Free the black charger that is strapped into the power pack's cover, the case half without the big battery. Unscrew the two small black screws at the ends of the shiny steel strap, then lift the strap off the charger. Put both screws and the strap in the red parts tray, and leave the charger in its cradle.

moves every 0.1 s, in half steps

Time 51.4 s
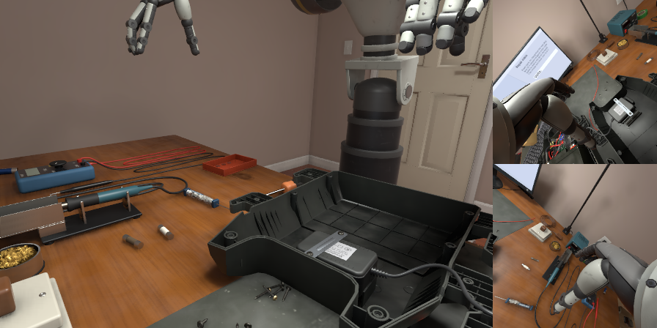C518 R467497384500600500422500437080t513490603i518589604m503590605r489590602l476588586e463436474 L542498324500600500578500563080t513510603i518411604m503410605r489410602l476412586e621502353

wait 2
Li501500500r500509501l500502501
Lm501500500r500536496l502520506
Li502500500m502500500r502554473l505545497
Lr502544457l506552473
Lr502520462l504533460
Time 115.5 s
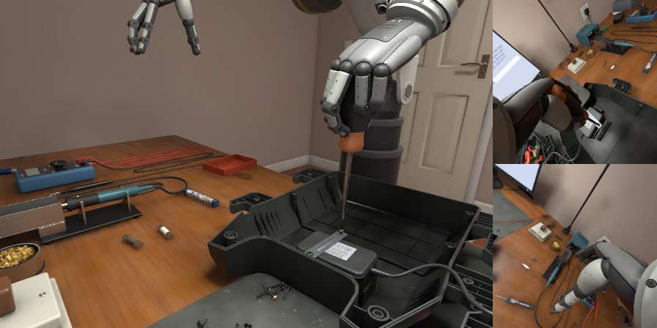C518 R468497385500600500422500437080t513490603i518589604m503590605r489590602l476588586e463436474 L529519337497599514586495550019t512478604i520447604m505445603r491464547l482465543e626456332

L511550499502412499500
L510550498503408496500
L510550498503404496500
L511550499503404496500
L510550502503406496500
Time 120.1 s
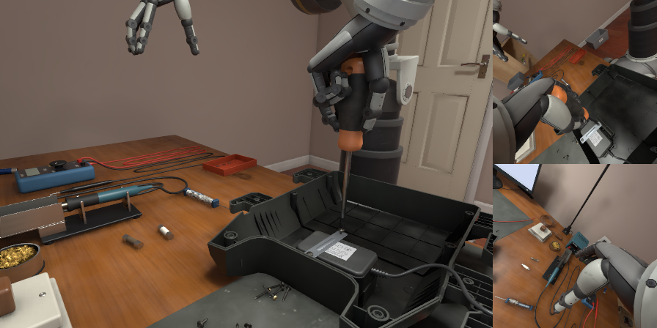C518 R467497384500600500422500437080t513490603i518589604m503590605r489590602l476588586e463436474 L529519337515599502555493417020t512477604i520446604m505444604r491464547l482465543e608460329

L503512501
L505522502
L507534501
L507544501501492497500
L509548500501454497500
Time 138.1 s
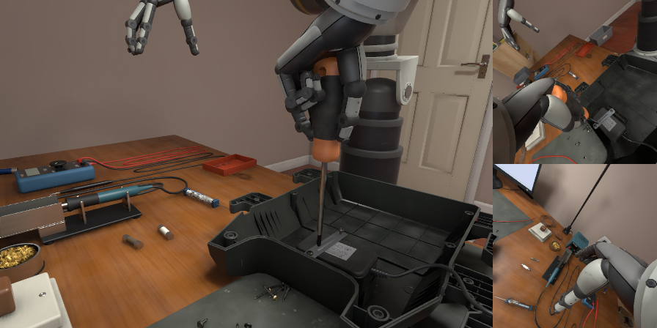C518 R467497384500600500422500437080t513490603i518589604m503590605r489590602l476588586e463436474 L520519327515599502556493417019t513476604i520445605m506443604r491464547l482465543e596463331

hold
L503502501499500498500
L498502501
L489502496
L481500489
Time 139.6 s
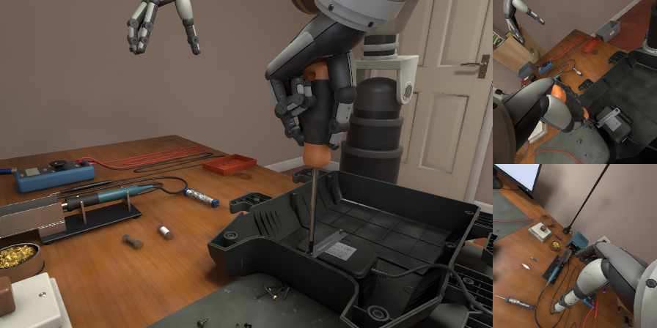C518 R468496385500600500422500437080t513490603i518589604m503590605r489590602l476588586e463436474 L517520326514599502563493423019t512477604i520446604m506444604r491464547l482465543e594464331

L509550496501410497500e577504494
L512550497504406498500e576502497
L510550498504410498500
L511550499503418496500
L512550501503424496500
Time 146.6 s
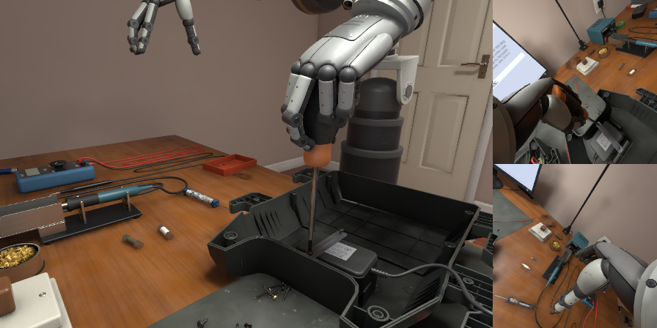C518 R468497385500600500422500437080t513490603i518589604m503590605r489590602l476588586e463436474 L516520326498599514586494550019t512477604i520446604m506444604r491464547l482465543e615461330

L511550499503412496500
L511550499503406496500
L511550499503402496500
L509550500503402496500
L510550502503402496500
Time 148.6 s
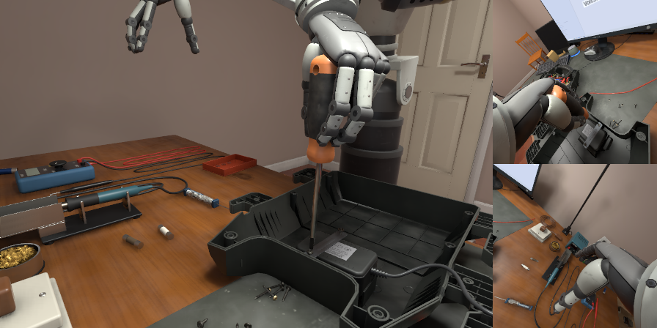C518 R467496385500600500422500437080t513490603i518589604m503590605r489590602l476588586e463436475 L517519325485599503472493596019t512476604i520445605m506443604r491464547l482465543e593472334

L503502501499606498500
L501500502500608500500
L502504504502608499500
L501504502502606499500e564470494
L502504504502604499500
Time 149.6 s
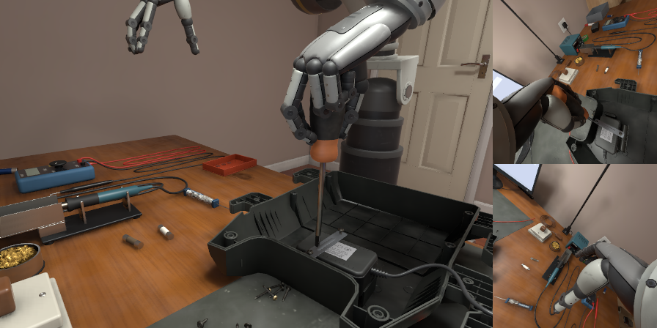C518 R467496384500600500422500437080t513490603i518589604m503590605r489590602l476588586e463436474 L518518326507599513599492507019t512476604i520445605m506443604r491464547l482465543e616460330

L502502504500582500500
L504502503500590500500
L504502503500598500500
L503500505500604500500e423510501
L503500505502596499500
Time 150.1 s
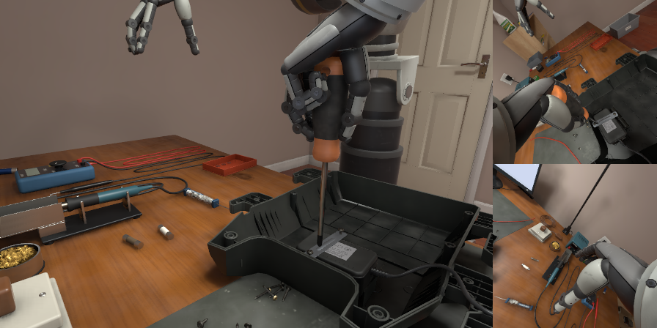C518 R467497384500600500422500437080t513490603i518589604m503590605r489590602l476588586e463436474 L520518327514599504568493428019t512476604i520445605m506443604r491464547l482465543e602463330

L501500502500558500500
L500500500500520500500
L502500499
hold
L497502499
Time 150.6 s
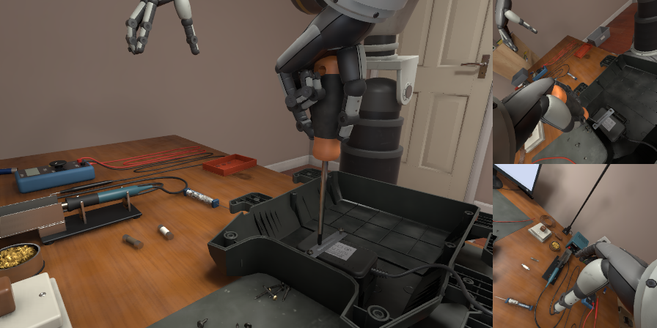C518 R467497385500600500422500437080t513490603i518589604m503590605r489590602l476588586e463436474 L520519327515599501555493417019t512476604i520445605m506443604r491464547l482465543e596464331

L488502494
L482500491
L486502493
L494504496
L500506500
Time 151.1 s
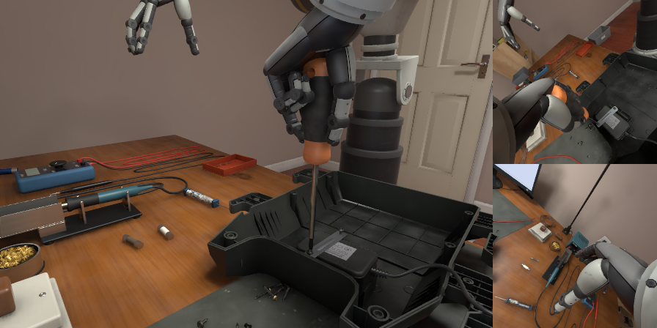C518 R467497384500600500422500437080t513490603i518589604m503590605r489590602l476588586e463436474 L517519326515599501555493417019t512476604i520445605m506443604r491464547l482465543e592464332

L501508502
L501514502
L503522501
L507534501
L510544502499492498500
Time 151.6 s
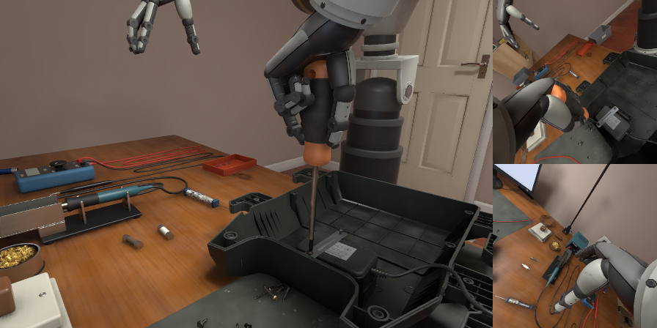C518 R468496385500600500422500437080t513490603i518589604m503590605r489590602l476588586e463436474 L517520326514599501556493418019t513477604i520446604m506444604r491464547l482465543e592465332

L509548500501458497500e540512496
L508550498501422497500e568508494
L510550498503406496500e578506496
L510550498503404496500e572502499
L510550498503410496500e560500500
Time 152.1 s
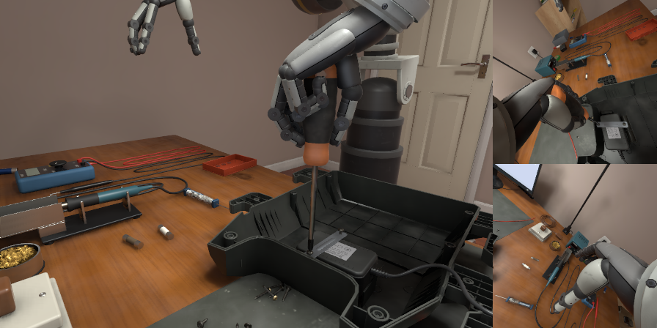C518 R468497385500600500422500437080t513490603i518589604m503590605r489590602l476588586e463436474 L516520326509599510597493477019t512477604i520446604m506444604r491464547l482465543e607463330

L510550498504418498500e545500501
L513550498504424498500e535506503
L512550501503424496500e525514506
L512550501503424496500
L512550501503420496500
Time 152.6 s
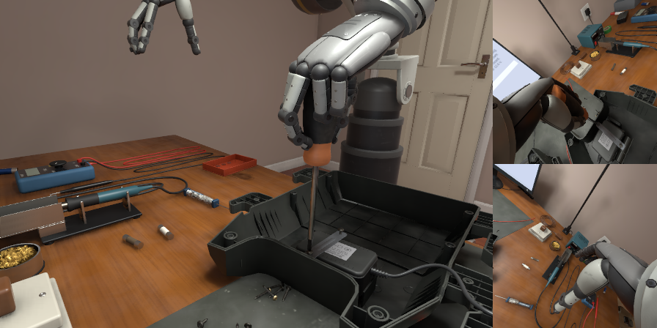C518 R468497385500600500422500437080t513490603i518589604m503590605r489590602l476588586e463436474 L516520326499599514589495545019t512477604i520446604m506444604r491464547l482465543e615461330

L511550499503416496500
L511550499503410496500
L511550499503404496500
L510550502503402496500e450540506
L510550502503400496500e438540510
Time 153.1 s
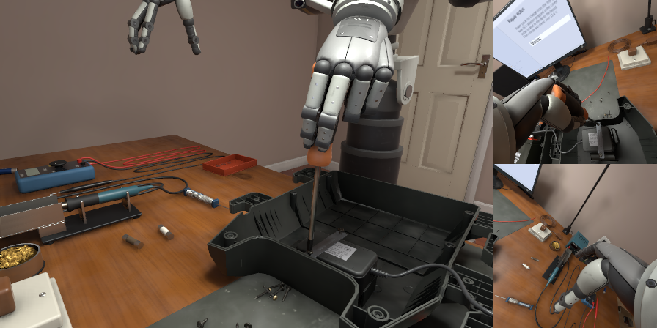C518 R468497385500600500422500437080t513490603i518589604m503590605r489590602l476588586e463436474 L517520325487599509525495597019t512477604i520446604m506444604r491464547l482465543e609467331

L508550503503400496500e432542515
L508550503503402496500e427544519
L508550503502402495500e427546524
L506550504504402494500e429546527
L506550504504430494500e449536524
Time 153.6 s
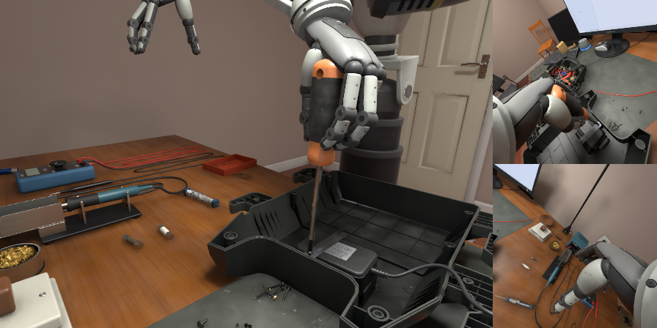C518 R468496385500600500422500437080t513490603i518589604m503590605r489590602l476588586e463436474 L517520325483598497442493581019t511477604i520446604m506444604r491464547l482465543e591474335

L505550502502470495500
hold
L504550500502498495500
L503548501
L500530500502496495500
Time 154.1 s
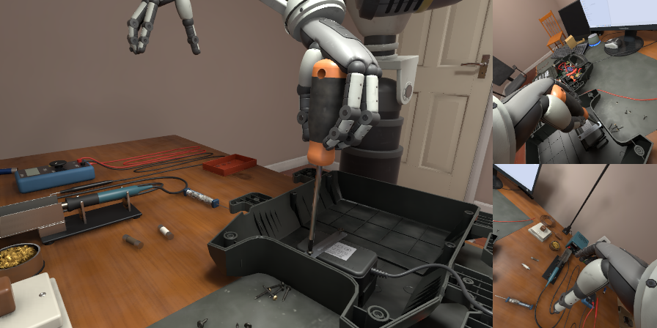C518 R468496385500600500422500437080t513490603i518589604m503590605r489590602l476588586e463436474 L518520325483598495436493577019t512477604i520446604m506444604r491464547l482465543e588475336

L496506495503492496500
L493496494503492496500
L496494497e492486497
L500494500499532498500e520466486
L503498501500576500500
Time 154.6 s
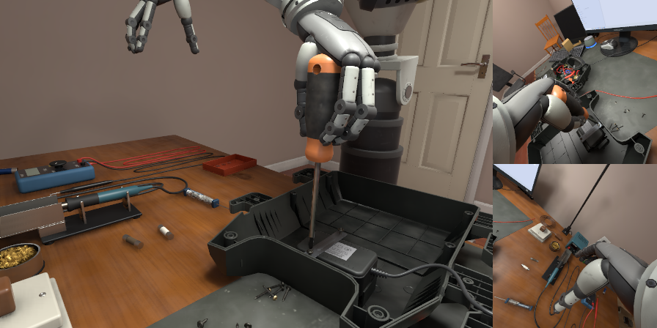C518 R467496385500600500422500437080t513490603i518589604m503590605r489590602l476588586e463436474 L517518325485599498447493585019t512476604i520445605m506443604r491464547l482465543e587472335

L504502500500602500500
L503504501500610500500
L501504502500610500500
L502504504500610500500
L503502501500606500500
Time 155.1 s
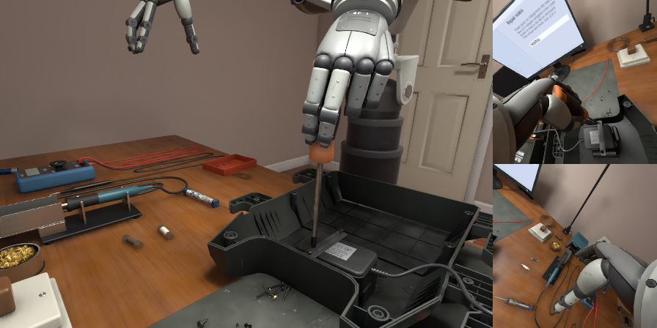C518 R467496385500600500422500437080t513490603i518589604m503590605r489590602l476588586e463436474 L517518326491599511544493590019t512476604i520445605m506443604r491464547l482465543e609466331

L503500501502602499500e549472496
L501500502502596499500
L501500502501588502500
L500500500501584502500
L500502500500580500500
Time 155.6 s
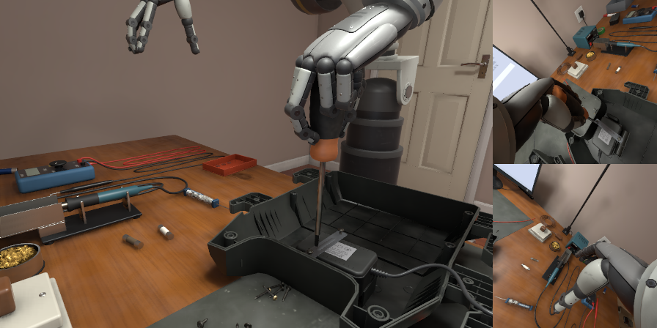C518 R467496385500600500422500437080t513490603i518589604m503590605r489590602l476588586e463436474 L518518326504599514596493526019t512476604i520445605m506443604r491464547l482465543e617461330

L501502502500578500500
L502502504500580500500
L502502504500588500500
L502500504500594500500e445510500
L504502505501600497500
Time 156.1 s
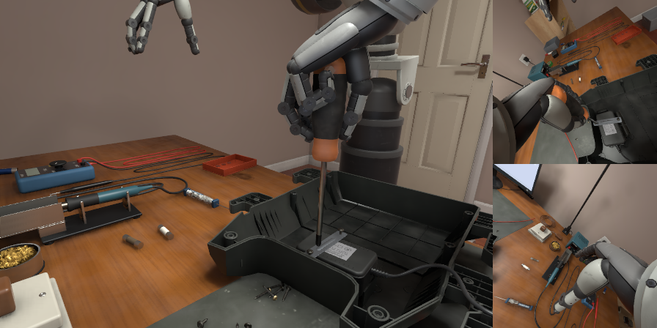C518 R467496384500600500422500437080t513490603i518589604m503590605r489590602l476588586e463436474 L519518327513599507585492449019t512476604i520445605m506443604r491464547l482465543e608463330

L504500505499604498500
L502500504500576500500
L501500502500534500500
L502502499500508500500
hold
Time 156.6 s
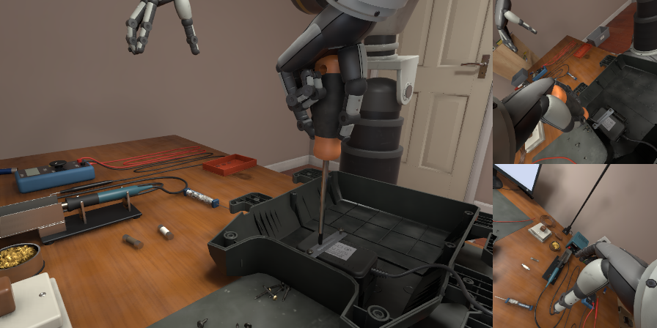C518 R467496385500600500422500437080t513490603i518589604m503590605r489590602l476588586e463436474 L520518327515599501555493417019t512476604i520445605m506443604r491464547l482465543e596464331

hold
L491502495
L482500491
L482500491
L491502495
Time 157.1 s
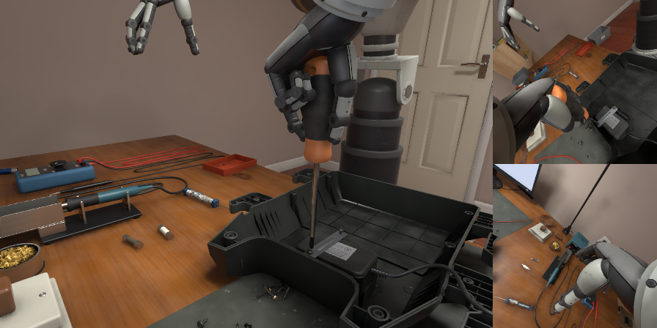C518 R467497384500600500422500437080t513490603i518589604m503590605r489590602l476588586e463436474 L517519325515599501555493417019t512476604i520445605m506443604r491464547l482465543e593465332

L498504501
L501506502
L501512502
L503518501
L505528502e502504499
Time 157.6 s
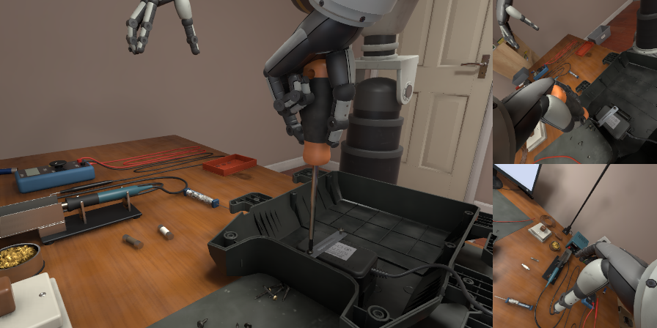C518 R468496385500600500422500437080t513490603i518589604m503590605r489590602l476588586e463436474 L517519326514599501555493417019t512477604i520446605m506444604r491464547l482465543e592465332

L510540502
L509546500501472497500
L508550498501432497500
L510550498501410497500
L510550498503404496500e574502498
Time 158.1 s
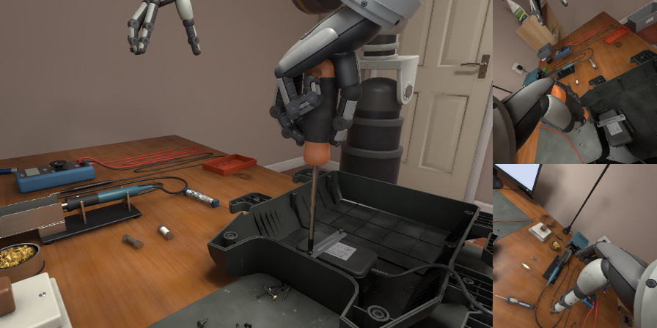C518 R468497385500600500422500437080t513490603i518589604m503590605r489590602l476588586e463436474 L517520326511599506588493454019t512477604i520446604m506444604r491464547l482465543e602464331

L509550496504408498500e564496499
L510550498504416498500
L511550499504420498500
L512550501503422496500
L512550501503424496500
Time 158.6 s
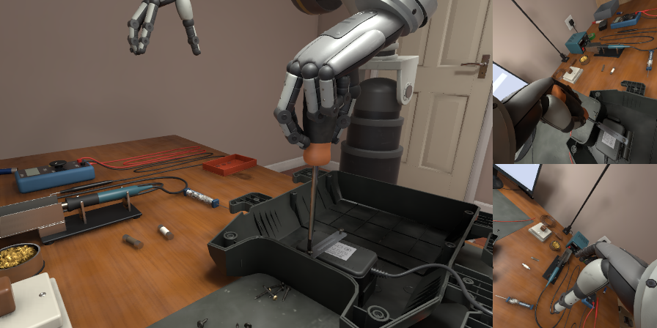C518 R468497385500600500422500437080t513490603i518589604m503590605r489590602l476588586e463436474 L516520326502599513596495528019t512477604i520446604m506444604r491464547l482465543e614461330

L511550499503422496500
L511550499503418496500
L511550499503412496500
L511550499503406496500
L509550500503402496500
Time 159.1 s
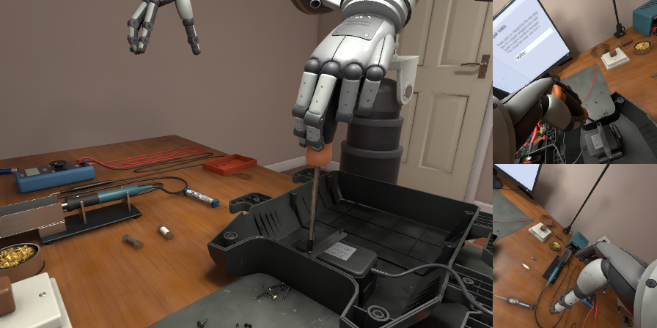C518 R468496385500600500422500437080t513490603i518589604m503590605r489590602l476588586e463436474 L517520325490599511548495588019t512477604i520446604m506444604r491464547l482465543e612465331

L510550502503402496500
L510550502503402496500
L510550502503400496500e431544517
L508550503503400496500e426542522
L506550504503402496500e426542526
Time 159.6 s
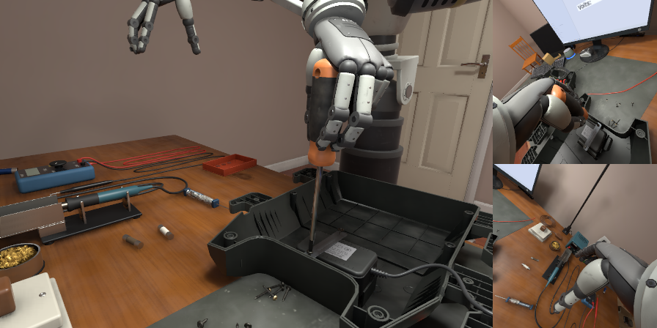C518 R468496385500600500422500437080t513490603i518589604m503590605r489590602l476588586e463436474 L517520325482598500460493592019t511477604i520446604m506444604r491464547l482465543e596473334

L507550506502416495500
L506550504502454495500
hold
hold
hold
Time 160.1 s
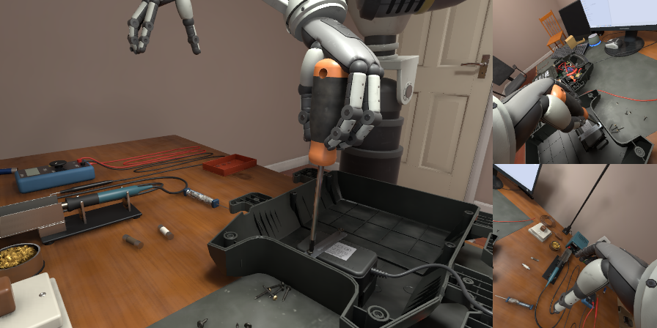C518 R468496385500600500422500437080t513490603i518589604m503590605r489590602l476588586e463436474 L518520325483598495436493577019t511477604i520446604m506444604r491464547l482465543e588476336

L497524499504494494500
L494500496504488494500e481494502
L493496494
L497494499500504500500
L502494504498546501500e532480487
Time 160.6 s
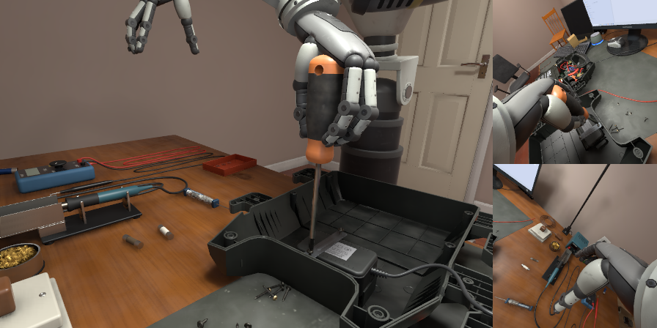C518 R467496384500600500422500437080t513490603i518589604m503590605r489590602l476588586e463436474 L517518324485599496433493574019t512476604i520445605m506443604r491464547l482465543e586475336

L503500501500586500500
L504504498501606497500
L503504501499610498500e584468482
L502502504500610500500
L504502503502610499500
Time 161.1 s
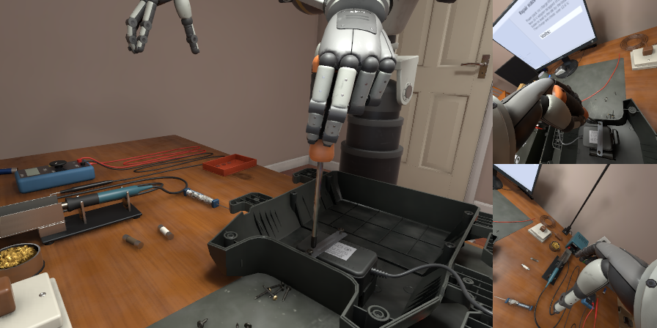C518 R467496385500600500422500437080t513490603i518589604m503590605r489590602l476588586e463436475 L517518325490599510530494595019t512476604i520445605m506443604r491464547l482465543e606467331

L504502503502610499500
L503502501503608501500e549466496
L501500502501598502500
L500500500501586502500
L501502502502580499500
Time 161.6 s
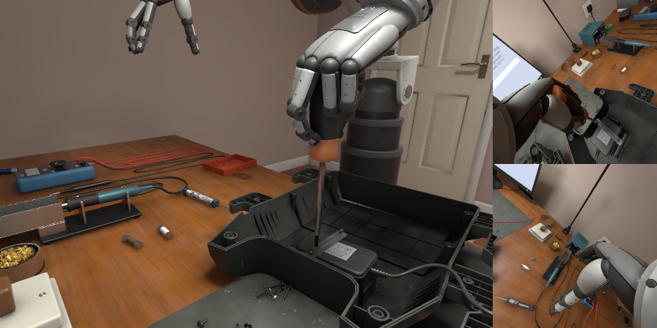C518 R467496385500600500422500437080t513490603i518589604m503590605r489590602l476588586e463436474 L518518326501599514591493542019t512476604i520445605m506443604r491464547l482465543e617461330

L502500499500578500500
L501500502500578500500
L502502504500582500500
L502504504500590500500e453510498
L504502503500596500500
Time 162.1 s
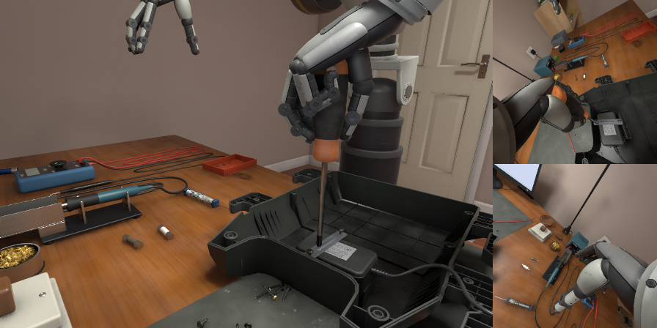C518 R467496384500600500422500437080t513490603i518589604m503590605r489590602l476588586e463436474 L519518326512599508591492459019t512476604i520445605m506443604r491464547l482465543e610462330

L504500503500604500500
L503502505502598499500
L502500504502560499500
hold
hold
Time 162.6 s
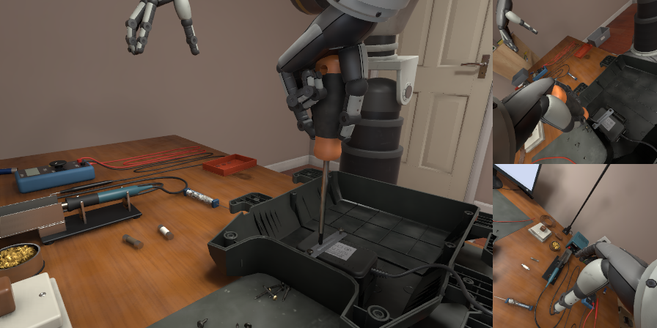C518 R467496384500600500422500437080t513490603i518589604m503590605r489590602l476588586e463436474 L520518327515599502555493417019t512476604i520445605m506443604r491464547l482465543e596464331

hold
L486502493
L477502489
L481502493
hold
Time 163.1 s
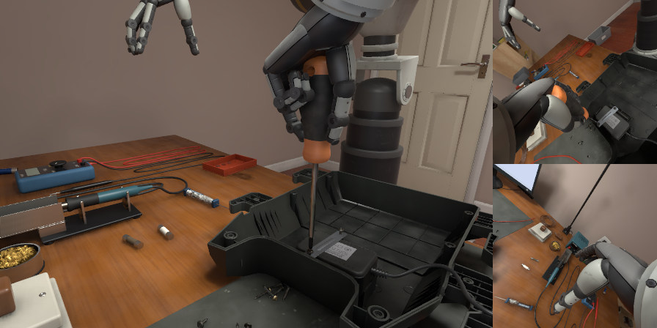C518 R467497384500600500422500437080t513490603i518589604m503590605r489590602l476588586e463436474 L517519325515599502556493417019t512476604i520445605m506443604r491464547l482465543e592464332

L500504500
L502508499e500496500
L501514502
L503520501
L507532501
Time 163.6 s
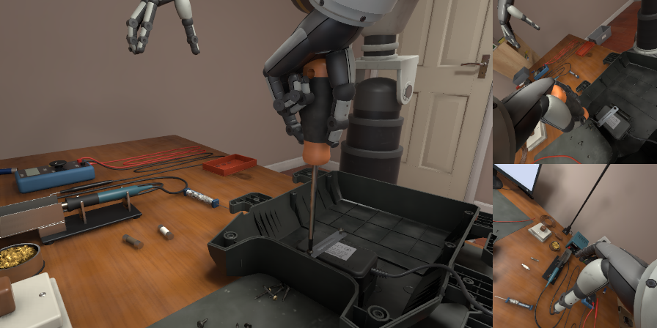C518 R468496385500600500422500437080t513490603i518589604m503590605r489590602l476588586e463436474 L517519326514599501556493417019t512477604i520446605m506444604r491464547l482465543e592464332

L510544502499494498500
L510548502499462498500
L508550498501426497500
L511550495503408496500e577506494
L510550498503404496500e573498496
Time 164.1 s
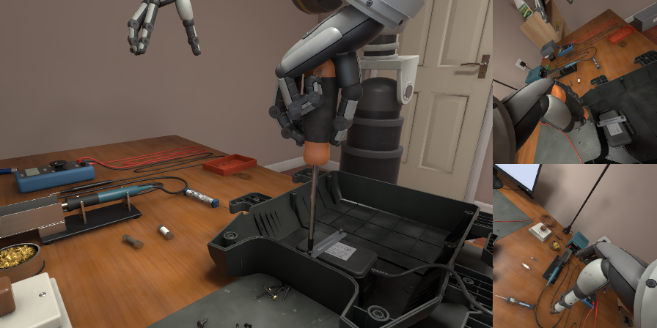C518 R468497385500600500422500437080t513490603i518589604m503590605r489590602l476588586e463436474 L517519326511599508591493458019t512477604i520446604m506444604r491464547l482465543e603464330

L511550499504410498500e562498499
L513550498504418498500
L513550498503422496500
L512550501503424496500
L510550502503426496500
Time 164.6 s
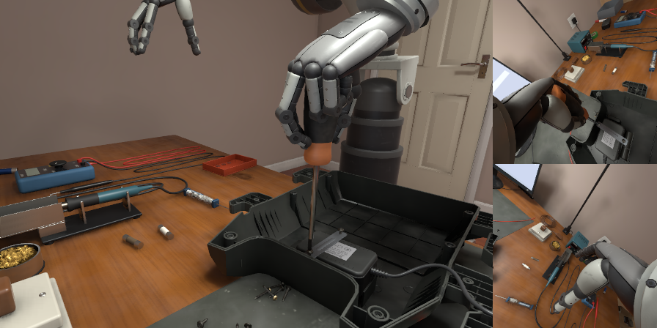C518 R468497385500600500422500437080t513490603i518589604m503590605r489590602l476588586e463436474 L517519326502599513597495524019t512477604i520446604m506444604r491464547l482465543e615460330

L512550501503422496500
L512550501503416496500
L512550501503410496500
L510550502503406496500
L510550502503402496500
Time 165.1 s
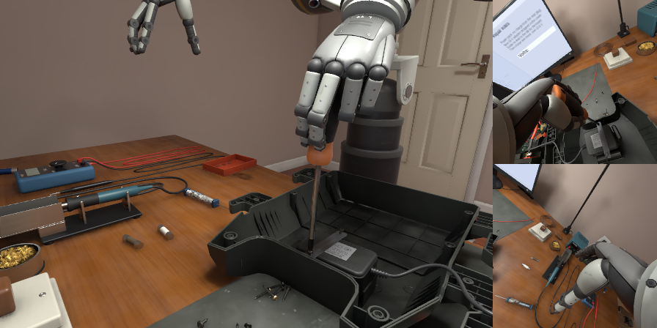C518 R468496385500600500422500437080t513490603i518589604m503590605r489590602l476588586e463436474 L517519325489599511545495589019t512477604i520446604m506444604r491464547l482465543e612465331

L510550502503402496500
L508550503503402496500
L508550503502402495500e426544517
L506550504502426495500e442534517
L506550504502464495500
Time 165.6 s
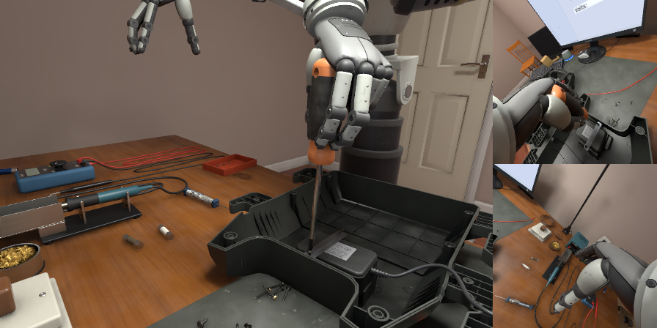C518 R468496385500600500422500437080t513490603i518589604m503590605r489590602l476588586e463436474 L517519325483599501470494595019t511477604i520446604m506444604r491464547l482465543e596472333

hold
hold
L503546501
L499524498504494494500
L496500495505490496500
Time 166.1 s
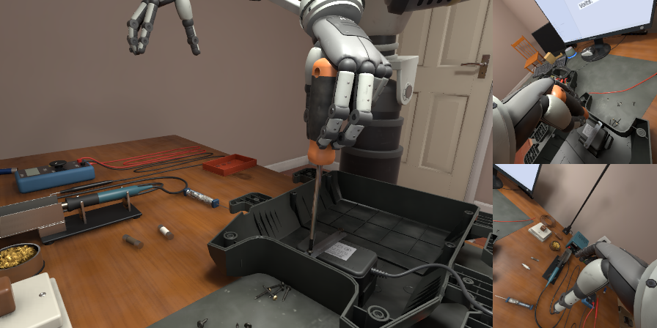C518 R468497385500600500422500437080t513490603i518589604m503590605r489590602l476588586e463436474 L517519325484599501467493594019t512477604i520446604m506444604r491464547l482465543e595472333

L494496496501492497500
L497494499499504498500
L501494502500546500500
L502500499500588500500e568472485
L504504500500608500500
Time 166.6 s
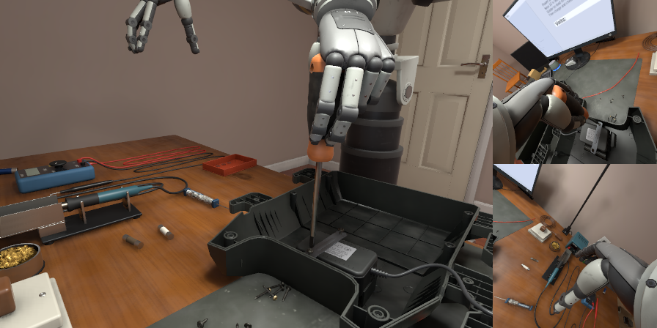C518 R467496384500600500422500437080t513490603i518589604m503590605r489590602l476588586e463436475 L517518325488599508507493600019t512476604i520445605m506443604r491464547l482465543e600470332

L503502501500610500500
L502502504500610500500
L502502504502608499500e550468498
L504502503502598499500
L501500502501586502500e516474497
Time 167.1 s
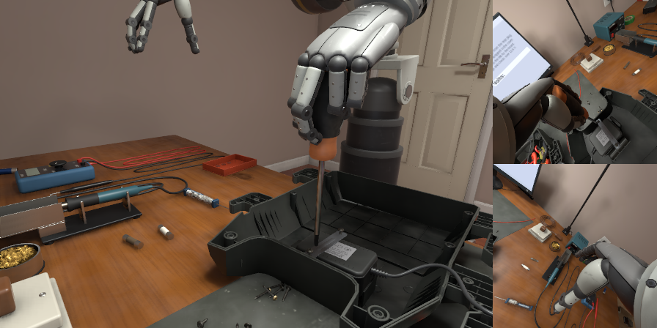C518 R467496385500600500422500437080t513490603i518589604m503590605r489590602l476588586e463435475 L518518326501599515586492551019t512476604i520445605m506443604r491464547l482465543e616462331

L501502502501580502500
L500500500500578500500
L504502503500580500500
L504502505500584500500
L502502504500590500500
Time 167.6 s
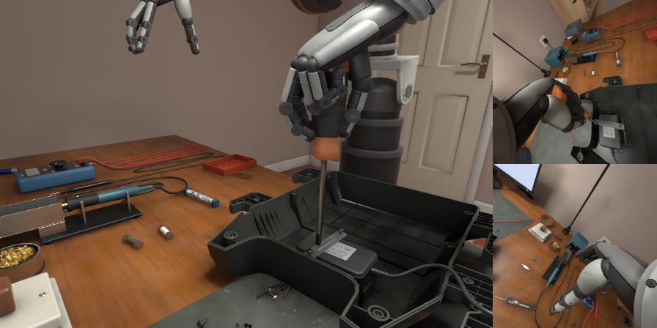C518 R467496385500600500422500437080t513490603i518589604m503590605r489590602l476588586e463436474 L519518326510599510597492478019t512476604i520445605m506443604r491464547l482465543e613461330

L502502504500596500500
L504502505500604500500
L504502505499602498500e422504504
L502500504500566500500
hold
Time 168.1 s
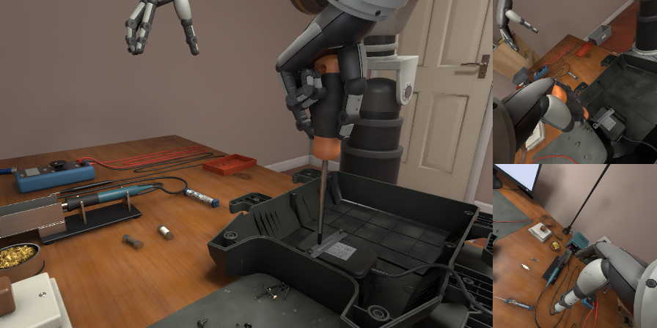C518 R467497384500600500422500437080t513490603i518589604m503590605r489590602l476588586e463436474 L520518327514599501555493417019t512476604i520445605m506443604r491464547l482465543e597464331

hold
L502500499499500498500
hold
hold
L488502494
